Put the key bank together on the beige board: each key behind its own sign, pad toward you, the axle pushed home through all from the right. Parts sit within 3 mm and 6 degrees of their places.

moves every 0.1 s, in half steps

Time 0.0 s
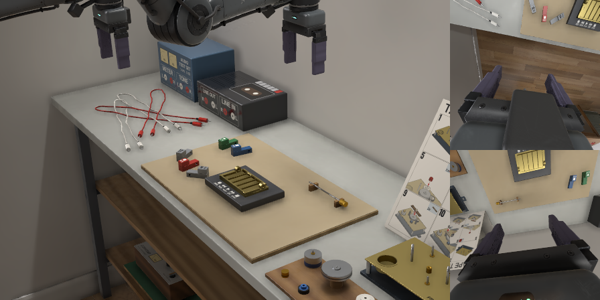C525 R536625623500600500449500586094e474577558 L426624646500600500552500414094e342585616

hold
B505499500
B517497500
B532494500
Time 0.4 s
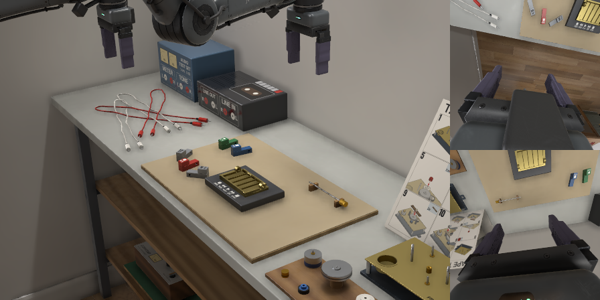C525 R540626625500600500448500586094e476577559 L430624647500600500552500414094e345585617

B544491500
B551489500
B552490500
B547491500
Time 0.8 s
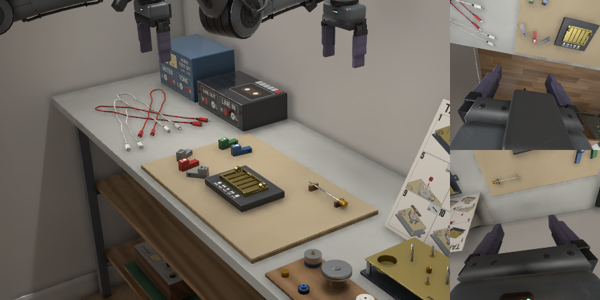C525 R562625633500600500449500586094e497577567 L452624655500600500552500414094e365585625

B537493500
B521496500
hold
hold
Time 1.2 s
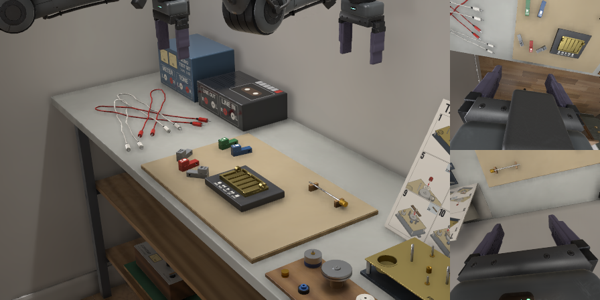C525 R570625636500600500448500586094e507577571 L460624658500600500552500414094e375585629

hold
hold
hold
hold
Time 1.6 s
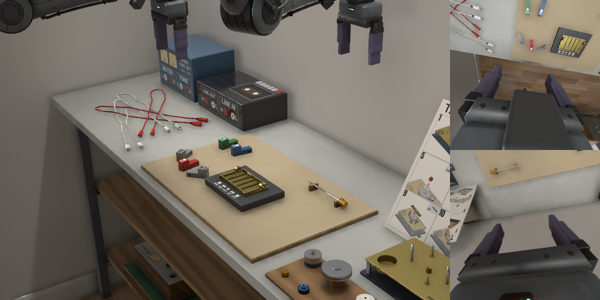C525 R569625635500600500448500586094e507577570 L459624658500600500552500414094e375585628

R497512490500492500460 L507512502500510500460
R494530479500480500460 L516528504500522500460
R488554462500464500460 L527552507500538500460
R484570450500450500500 L539572512500552500500
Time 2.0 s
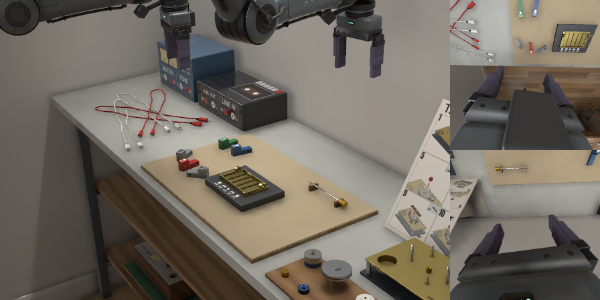C525 R567634629500600500432500573087e504580567 L464633659500600500531500405078e378586628

R484582440500444500500 L545582513500560500460
R484582440500442500460 L547584514500564500467
R483584438500442500469 L545586515499566498500
R483584438500442500500 L545586515499564498500
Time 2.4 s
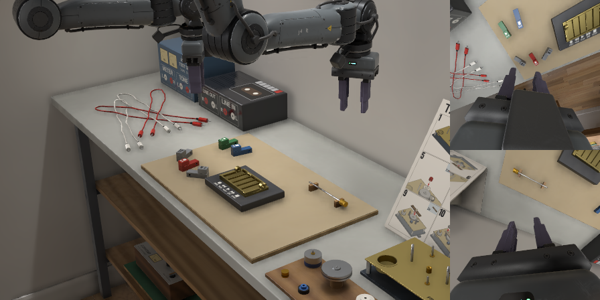C525 R564653616500600500407500536035e498586557 L474652662500600500482499402038e388590631

R481584439500442500500 L545586515500564500500
R482584441500442500500 L548586516502564499500
R484586440500442500500 L548586516501564498500
R484584440500442500500 L547586514499566498500
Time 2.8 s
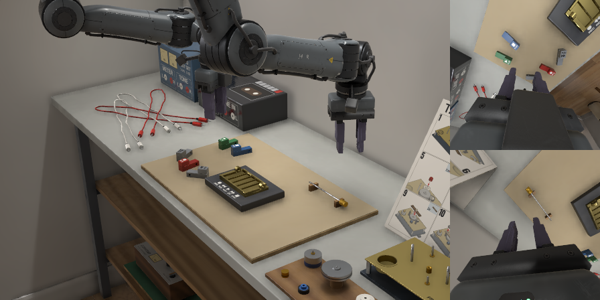C525 R560672602500600499400500492035e497588546 L484671666500600500437500422038e399592643

R484584440502442499500 L547584514499566498500
R485582444502444501500 L545580515500560500500
R486568456501454502500 L536564511500548500500
R492550471500468500500 L527544509499534498500
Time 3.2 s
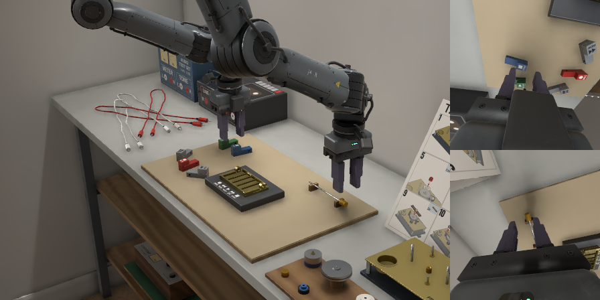C525 R557688592500600500411500455035e502587539 L494687668500600500411500455038e414591657

R494530485500480500500 L514526506500520500500
R497514490500490500500 L505512503500510500500
hold
hold
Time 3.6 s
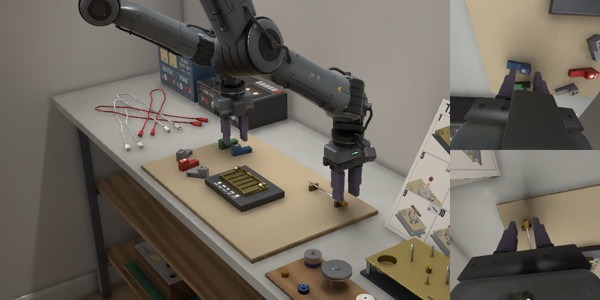C525 R556691590500600500414500448035e504586538 L495690669500600500408500461038e419590659

L500500500
hold
R500500500 L500502500
L498510501
L498516501
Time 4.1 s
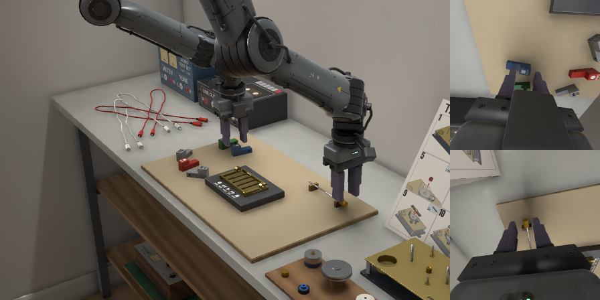C525 R556691590500600500414500448035e504586538 L495691669500600500408500461038e419590659

L500520500
L500522500
L501516502
L500508500
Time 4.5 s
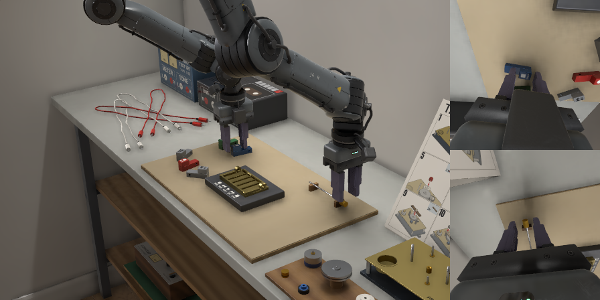C525 R556691590500600500414500448035e504586538 L495695669500600500408500461038e422589660

hold
hold
L500500500500500500475
hold
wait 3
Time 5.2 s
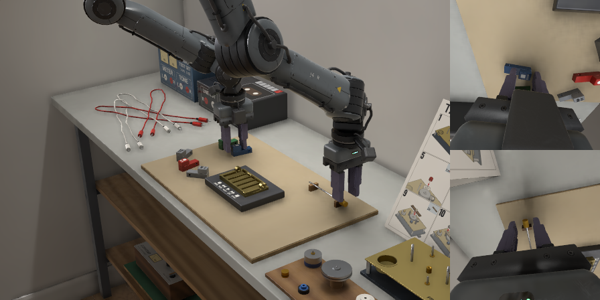C525 R556691590500600500414500449035e504586538 L495695669500600500408500461028e422589660

hold
hold
hold
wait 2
L500482500
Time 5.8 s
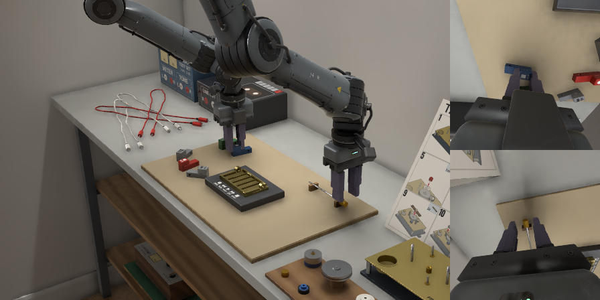C525 R556691590500600500414500449035e504586538 L495695669500600500408500461023e422589660

L499464496
L499450475500498500500
L502444448500496500500
L504462416500494500500
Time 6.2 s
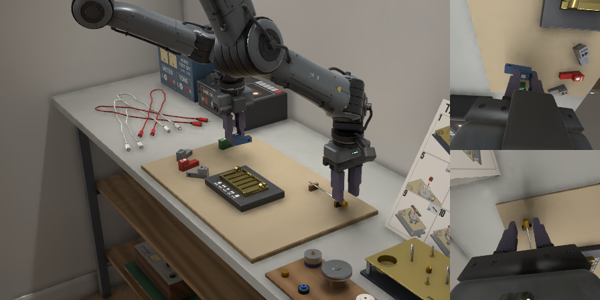C525 R556691590500600500414500448035e504586538 L495685664500600500409501459023e415591657

L505484397499492502500
L507494388498492501500
R500500500 L507496390500492500500
L505498389500492500500
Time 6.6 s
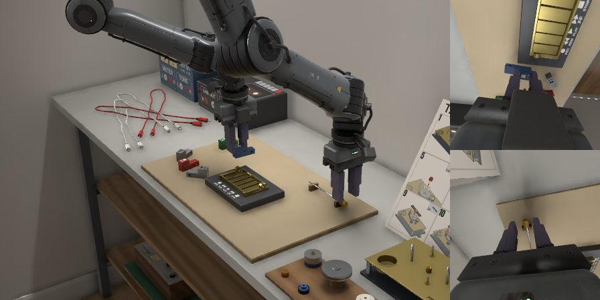C525 R556691590500600500414500448035e504586538 L496683637500600500412500453023e414592649

L505496389500492500500
L505496389500492500500
L507498395500494500500
L514504413500496500500
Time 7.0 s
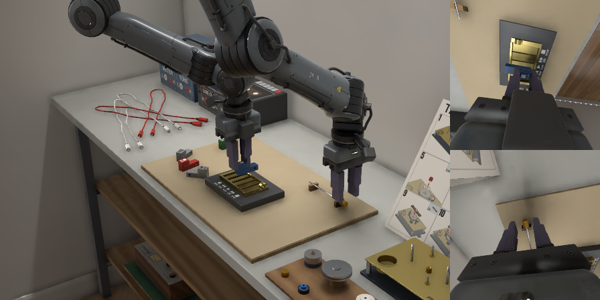C525 R556691590500600500414500448035e504586538 L498682613500600500414500449023e418592642

L521510438
L518508466
L508504483
hold
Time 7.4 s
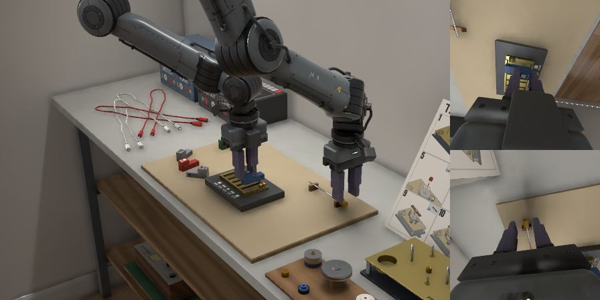C525 R556691590500600500414500448035e504586538 L501684606500600500414500448023e425591637

hold
L501500502
hold
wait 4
L498508501
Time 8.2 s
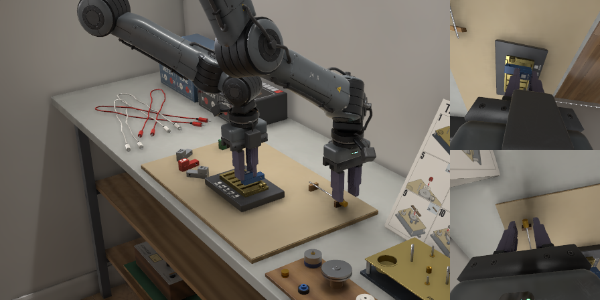C525 R556691590500600500414500448035e504586538 L501684606500600500414500448023e425591637

L498514501
L500518500
L500518500
L499514498
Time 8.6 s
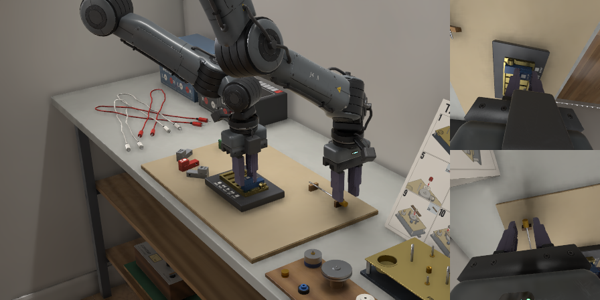C525 R556691590500600500414500449035e504586538 L500688606500600500414500448023e426591637

L499508498500500500510
L500506500500500500509
hold
hold
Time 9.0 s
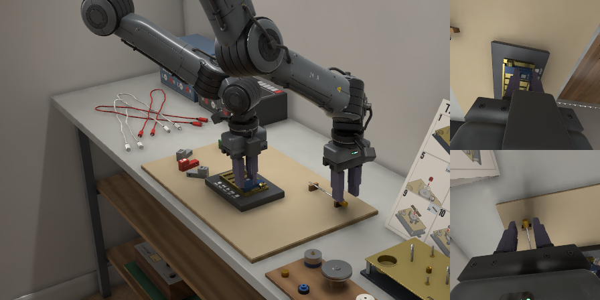C525 R556691590500600500414500448035e504586538 L500689606500600500414500448030e427591637

hold
hold
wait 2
L499484504
L493472512
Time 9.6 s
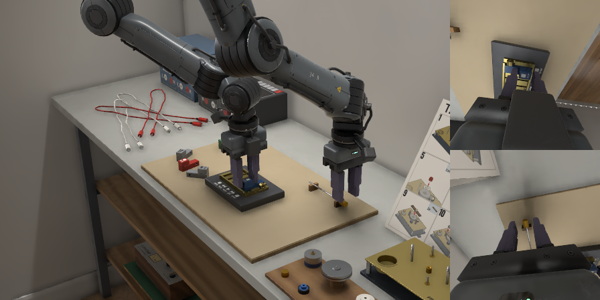C525 R556691590500600500414500449035e504586538 L500687607500600500414500448032e426591637

L474476534500492500500
L456486558500484500506
L444496575500482500500e421506523
L441502580500480500500
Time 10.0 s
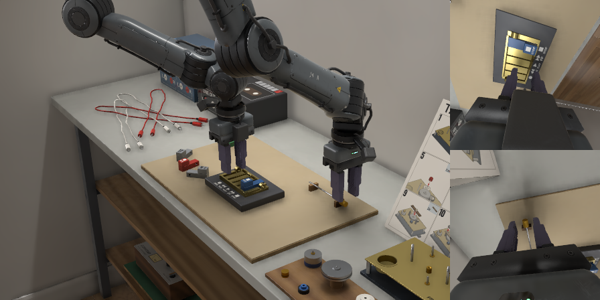C525 R556691590500600500414500448035e504586538 L492684618500600500420500441032e413593642

L439506581500478500500
L439508581500478500500
L441508580500478500500
L441506580500480500500
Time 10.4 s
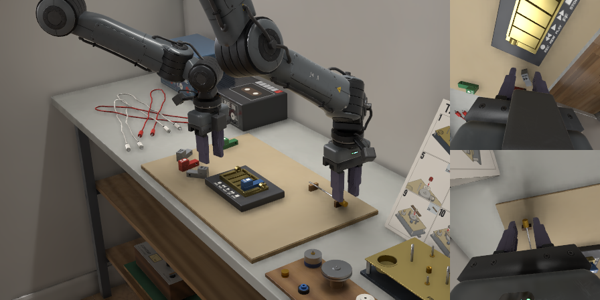C525 R556691590500600500414500448035e504586538 L479685636500600500431500428038e397592645

L441506580500480500500
L439508581500478500500
L441508580501478502500
L444510575501480502500
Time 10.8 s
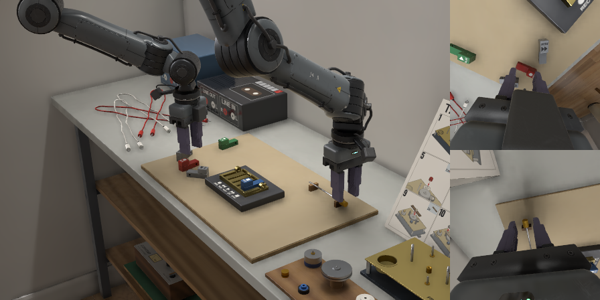C525 R556691590500600500414500449035e504586538 L465687654500600499443499418038e386589645

L456514560500484500500
L468516542500488500500
L485512523
L492506510502496499500
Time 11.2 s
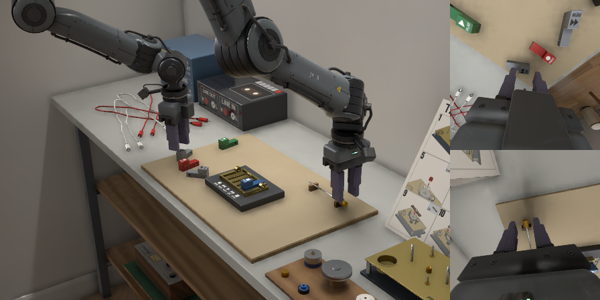C525 R556691590500600500414500449035e504586538 L458689664500600499451499413038e383589644

hold
L500502500
hold
L500500500
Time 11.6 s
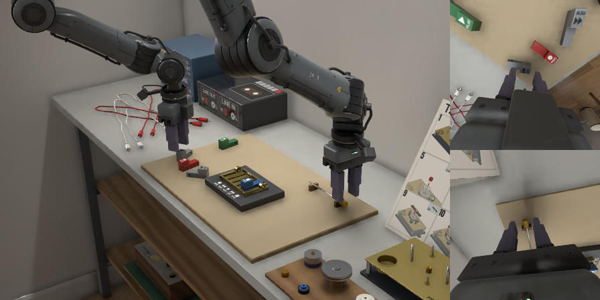C525 R556691590500600500414500448035e504586538 L458690664500600500452500412038e383588645

hold
hold
L502508499
L502518499
L500522500
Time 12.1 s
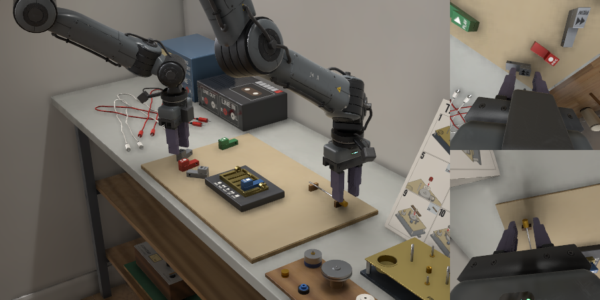C525 R556691590500600500414500449035e504586538 L458692664500600500452500412038e384589645

L501520502
L500514500
L499508498
L500504500
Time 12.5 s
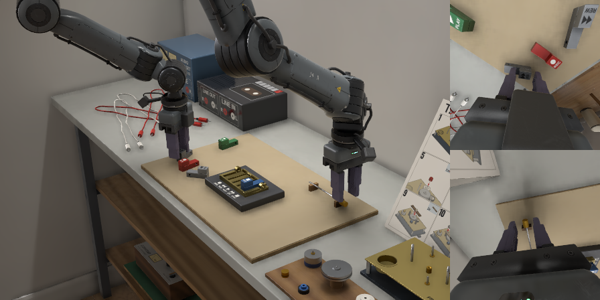C525 R556691590500600500414500448035e504586538 L458695664500600500452500412038e385589646

hold
hold
L500500500500500500475
hold
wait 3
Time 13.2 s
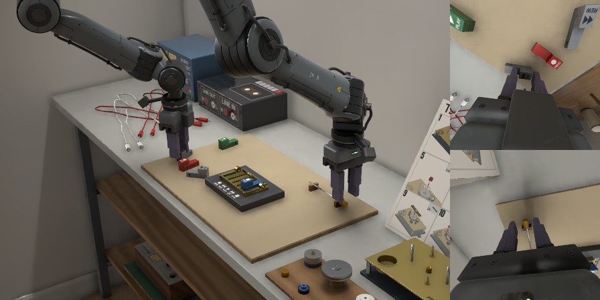C525 R556691590500600500414500449035e504586538 L458695664500600500452500412025e386589646

hold
hold
hold
L500486500
L501468498500502500500
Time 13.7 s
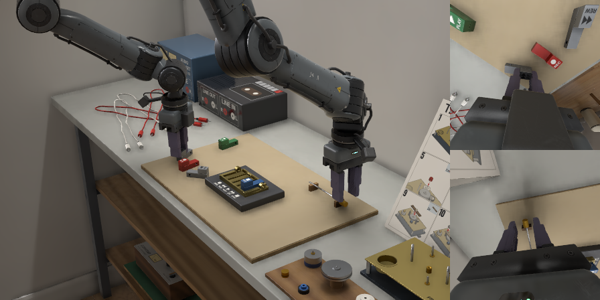C525 R556691590500600500414500448035e504586538 L458694664500600500452500412023e385589646

L510450485500506500500
L524442467500510500500
L543460445500516500500
L555484427499522502500
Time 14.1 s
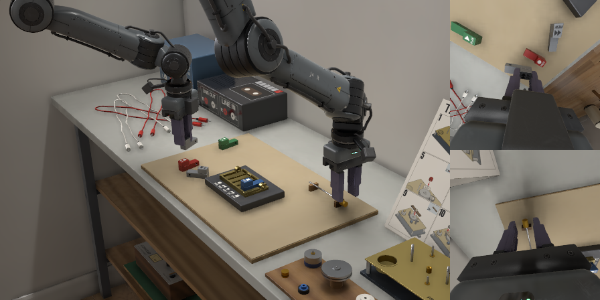C525 R556691590500600500414500449035e504586538 L463684657500600500445500416023e383589645

L563494421498526501500
L563496419500526500500
L559496420500526500500
L561496419499524498500
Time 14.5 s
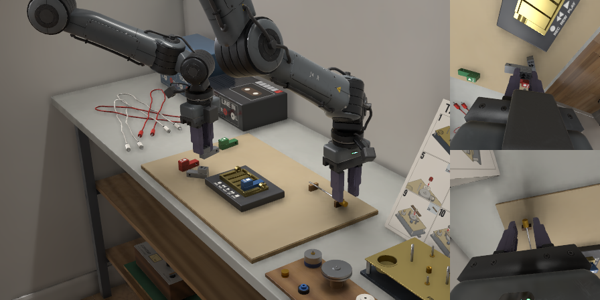C525 R556691590500600500414500448035e504586538 L477683639500600500430500429023e395591647

L561496421500524500500
L561496419498526501500
L561496419498526501500
L556500425500522500500
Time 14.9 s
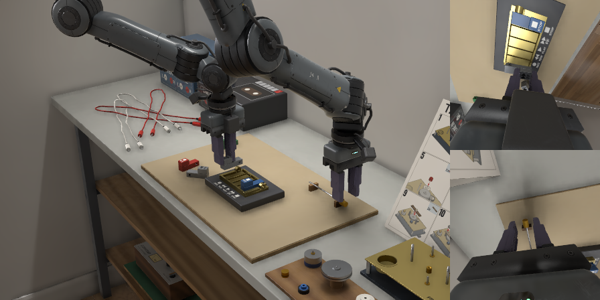C525 R556691590500600500414500449035e504586538 L490682622499600500417499444023e410592645

L545506438499514498500
L530508457
L514508475500500500500
L507504488
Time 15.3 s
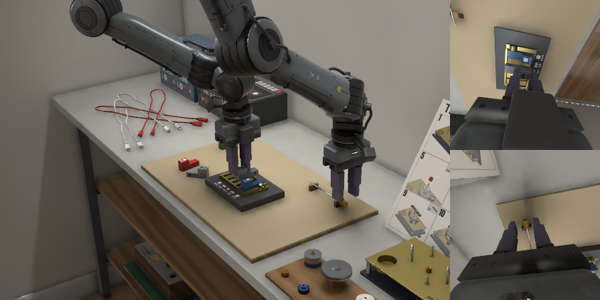C525 R556691590500600500414500448035e504586538 L497683611500600500414500449023e420592641

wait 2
L500500500
hold
L500502500
L500508500
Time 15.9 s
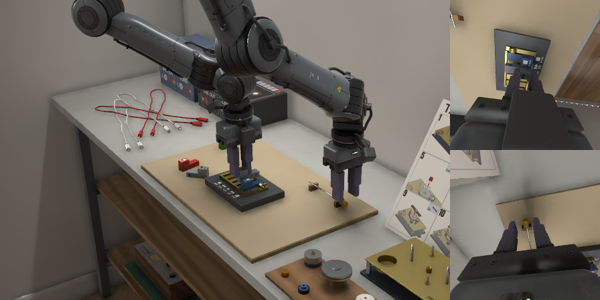C525 R556691590500600500414500449035e504586538 L498684611500600500414500449023e421592640

L500514500
L500516500
L500518500
L500514500
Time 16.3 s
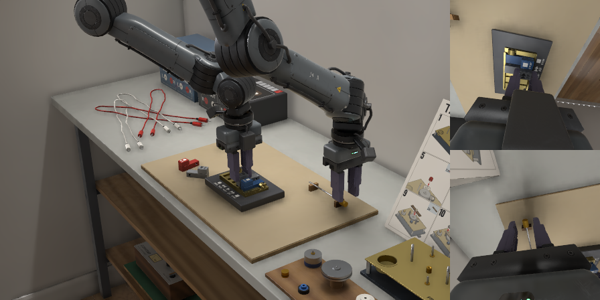C525 R556691590500600500414500449035e504586538 L498687611500600500414500449023e423591640

L500508500500500500510
L500504500500500500509
hold
hold
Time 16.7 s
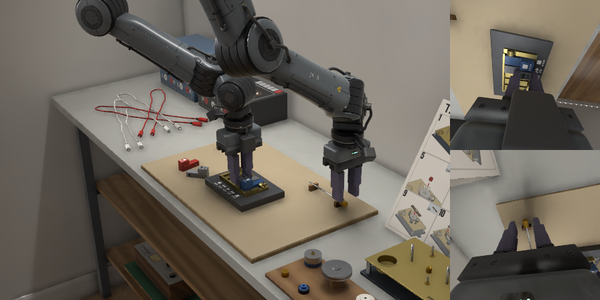C525 R556691590500600500414500448035e504586538 L498689611500600500414500449023e423591640

hold
hold
hold
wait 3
L497484505
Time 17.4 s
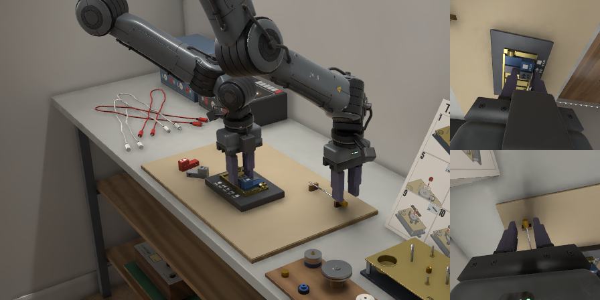C525 R556691590500600500414500449035e504586538 L498689611500600500414500449032e423591640

L495470518
L488476553500498500500e461506517
L484490587500496500506e458504522
L481500607500496500500
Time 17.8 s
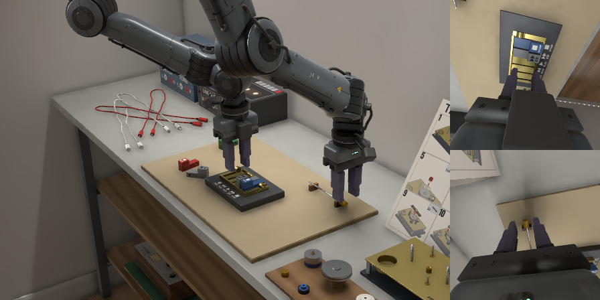C525 R556691590500600500414500449035e504587538 L496684622500600500415500447032e416592643

L482504611500496500500
L482506611500494500500
L484508608
L482508611500496500500
